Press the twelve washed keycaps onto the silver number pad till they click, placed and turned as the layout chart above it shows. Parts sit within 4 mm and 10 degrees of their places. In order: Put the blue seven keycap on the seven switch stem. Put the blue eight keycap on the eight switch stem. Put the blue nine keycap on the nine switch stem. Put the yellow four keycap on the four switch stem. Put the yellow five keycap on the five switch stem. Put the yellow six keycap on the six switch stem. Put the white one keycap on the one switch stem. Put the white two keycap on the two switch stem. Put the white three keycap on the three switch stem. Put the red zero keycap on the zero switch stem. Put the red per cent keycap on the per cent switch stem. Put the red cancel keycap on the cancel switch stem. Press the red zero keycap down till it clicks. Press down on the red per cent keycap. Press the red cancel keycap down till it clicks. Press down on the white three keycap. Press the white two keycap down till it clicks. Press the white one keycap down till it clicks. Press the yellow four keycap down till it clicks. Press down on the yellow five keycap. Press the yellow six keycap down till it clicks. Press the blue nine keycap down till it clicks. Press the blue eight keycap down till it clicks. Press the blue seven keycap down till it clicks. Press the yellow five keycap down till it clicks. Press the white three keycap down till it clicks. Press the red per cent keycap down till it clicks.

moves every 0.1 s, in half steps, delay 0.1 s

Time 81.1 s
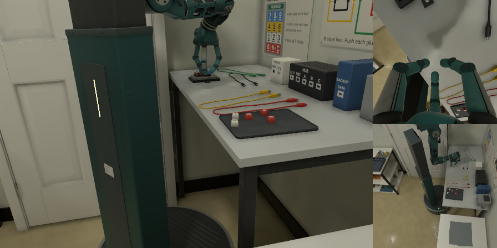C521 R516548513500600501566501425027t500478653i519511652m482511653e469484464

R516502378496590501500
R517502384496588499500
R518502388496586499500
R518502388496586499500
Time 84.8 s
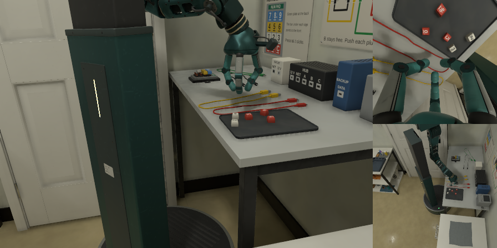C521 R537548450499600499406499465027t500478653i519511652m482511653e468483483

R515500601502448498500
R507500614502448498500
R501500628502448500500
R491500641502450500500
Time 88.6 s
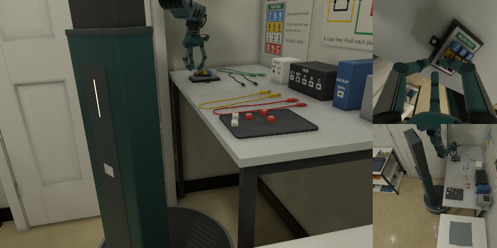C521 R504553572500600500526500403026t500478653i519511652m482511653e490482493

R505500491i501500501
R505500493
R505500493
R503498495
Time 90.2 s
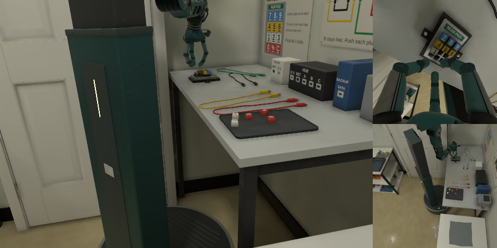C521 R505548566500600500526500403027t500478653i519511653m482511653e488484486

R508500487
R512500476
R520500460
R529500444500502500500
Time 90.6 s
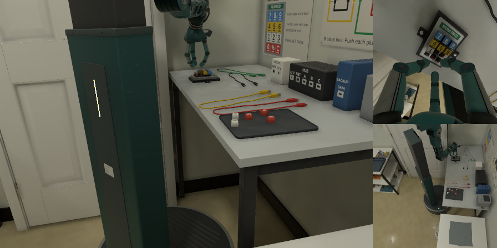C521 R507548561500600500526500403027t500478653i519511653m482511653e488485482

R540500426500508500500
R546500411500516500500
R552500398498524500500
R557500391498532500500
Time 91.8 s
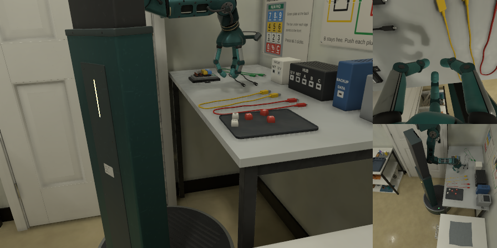C521 R538548490500600502445501416027t500478653i519511653m482511653e463483470

R518502345496558501500
R508500353496558501500
R498500367496556501500
R490500380496556501500
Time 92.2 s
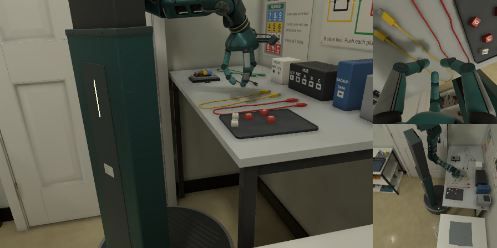C521 R539548460500600502417501445027t500478653i519511653m482511653e467483480

R482502394496558501500
R475502403496558501500
R473500411496558503500
R475500413498558502500
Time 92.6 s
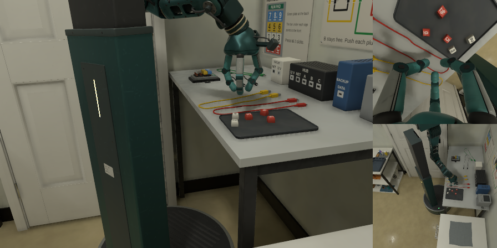C521 R535548440500600501402501482027t500478653i519511653m482511653e472484483

R476500417498556502500
R479502422498554500500
R481508436498546500500
R485518448498540500500
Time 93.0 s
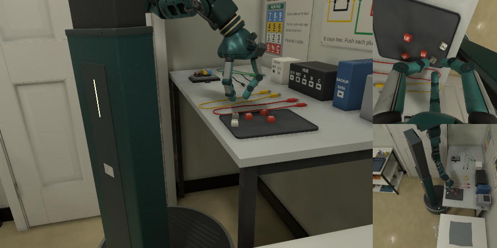C521 R530548425501600501402500519027t500478653i519511653m482511653e476484482

R488532464498530502500
R492540475498520502500
R496534487498512500500
R499520492
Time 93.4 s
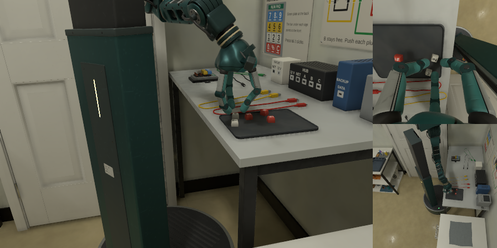C521 R528555419500600501406500535027t500478653i519511653m482511653e478485480

R500508498
hold
hold
hold
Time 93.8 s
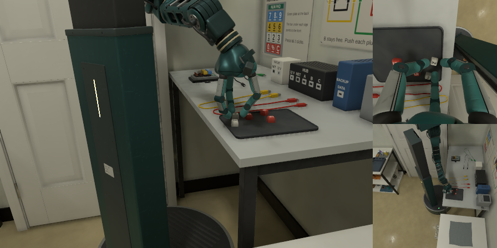C521 R528556418500600500406500535027t500478653i519511653m482511653e478485480

hold
R500514500
R500528500t500503500i497498500m503499500
R500528500t500505500i495497500m504497500
R500520500t500505500
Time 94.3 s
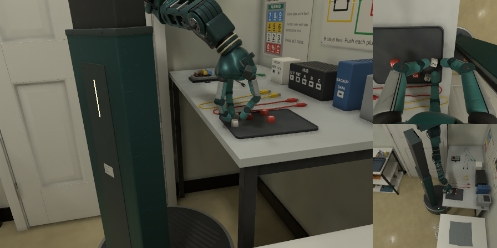C521 R528560419500600500406500535025t500479653i518510653m482510653e479485479

R500510500t500505500i495497500m505497500
Rt500505500i495497500m505497500
Rt500501499i498499499m502499499
Rt500503498i495497497m505497497
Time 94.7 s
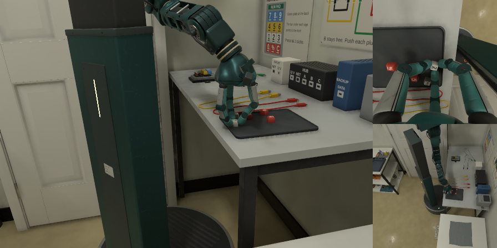C521 R528562418500600500406500535016t500484653i514508654m486508654e479485479

hold
R500502500m504498497
R500498500m503498498
R500482500
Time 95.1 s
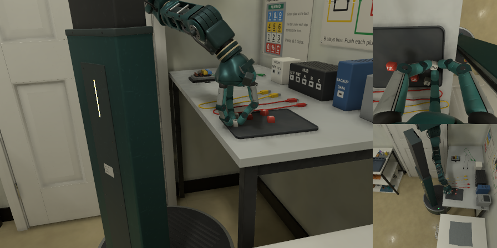C521 R528562419500600500406500535015t500484652i514508653m486508652e479485479

R500466500
R500452502500496500500
R499446508500492500500
R497452519500482500500
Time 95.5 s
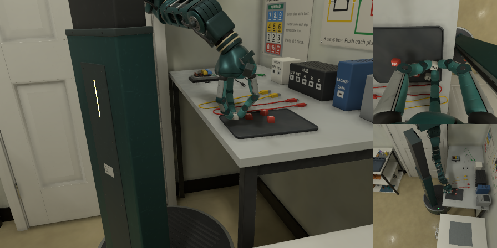C521 R528554419500600500406500534015t500484652i514508653m486508652e477485481

R495464533500468500500
R493480556500446500500
R491492577500428502500
R488500599502412502500
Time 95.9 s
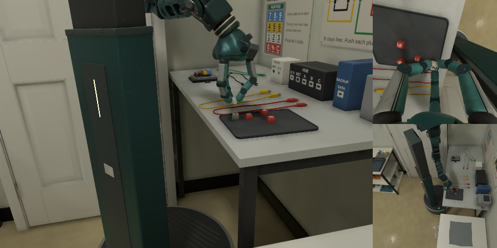C521 R527548427500600499400500506015t500484652i514508653m486508652e474484486

R487500616502404500500
R485500626502398500500
R483500631502396500500
R482502633502396500500
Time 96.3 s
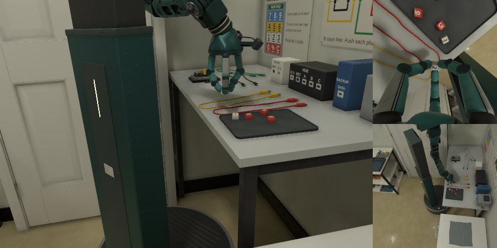C521 R524548451500600499419499441015t500484652i514508653m486508652e465481490

R484502633502396500500
R484500624502402502500
R485500616502408502500
R486500612504412501500
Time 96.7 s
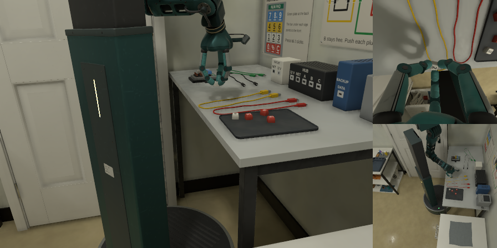C521 R521548477500600498477499403015t500484652i514508653m486508652e454480478

R489502613504412501500
R488502620502408502500
R487500626502402502500
R486500632502398502500
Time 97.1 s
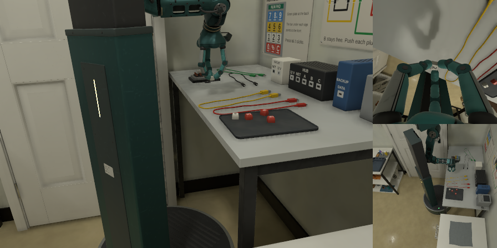C521 R518548501500600499540499409015t500484652i514508653m486508652e465483464

R486500636502398502500
R485500638502402502500
R484500636502410502500
R484500635502422502500
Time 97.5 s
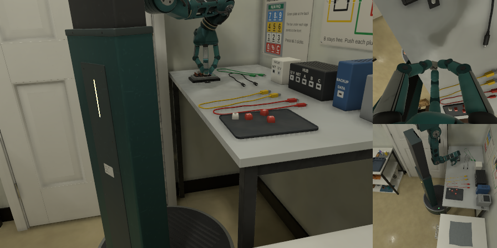C521 R515548528501600499590499457015t500484652i514508653m486508652e487485476

R483498631502440502500
R486498622500460502500
R487502606500478502500
R490508585
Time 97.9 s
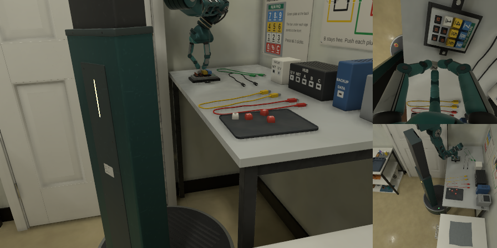C521 R512548553500600499600500494015t500484652i514508653m486508652e498480498

R492514562502498500500
R496514539
R497510521
R500508510
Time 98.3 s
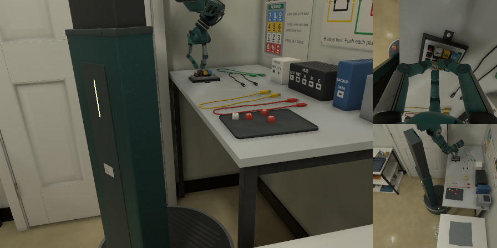C521 R511551565500600499600500496015t500484652i514508653m486508652e500476507

R500508502
R500508500
R500508500
hold
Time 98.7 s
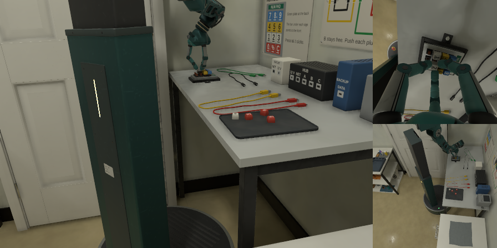C521 R510552565500600500600500496015t500484652i514508653m486508652e501475508

R500502500
hold
hold
hold
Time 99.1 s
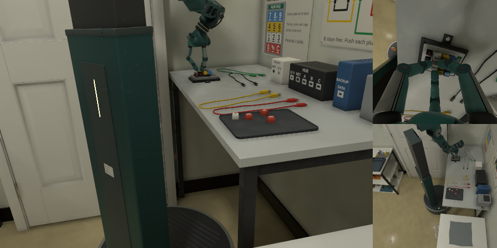C521 R510553566500600500600500496015t500484652i514508653m486508652e501475508

hold
hold
R502500502
R502502502t500502499i496497498m502499499
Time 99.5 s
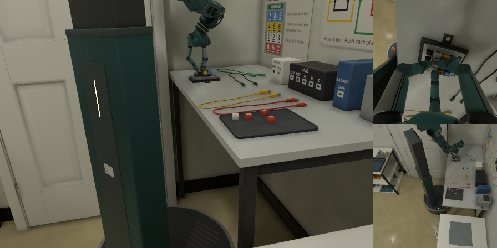C521 R510553566500600500600500496015t500484652i514508653m486508652e501475508

Rt500501500i499499500m501499500
R502504500t500499500i501500500m499500500
Rt500499500i501501500m499501500
Rt500498500i502501500m498501500
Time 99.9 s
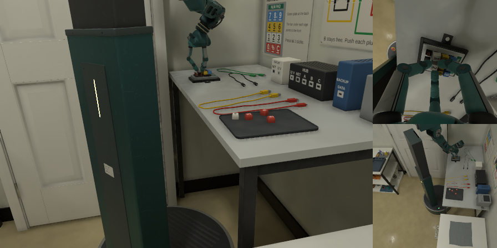C521 R511553566500600500600500496017t500483653i514508653m485509652e501475509

Rt500498500i503502500
Rt500498500
R500494500t500497500i505503501m498501500
R500486498i506503501
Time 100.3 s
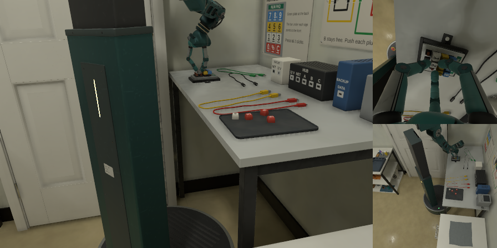C521 R511553566500600500600500496021t500480653i516509652m484509653e501475508

R501480492500504502500i505503501
R503478481500510500500i502501500m499501500
R506480461500520500500m499501500
R508484440500532500500t500499500i499499500
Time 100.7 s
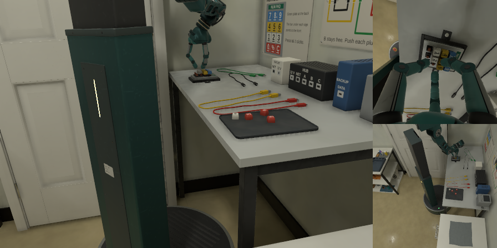C521 R511549562500600500599500489027t500479653i520512653m482510652e499478502

R514492413500546500500
R516498392500556500500
R519502375500566500500
R520502367498570500500
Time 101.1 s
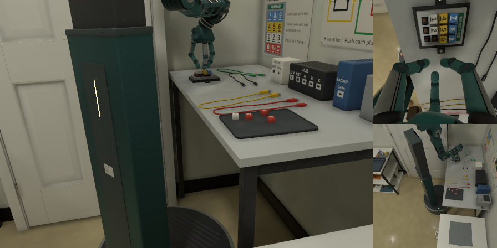C521 R515548541500600501588501453027t500478653i519511653m482511653e490485480

R520502365498572500500
R520500365498572498500
R522502364498572498500
R522502364498570498500
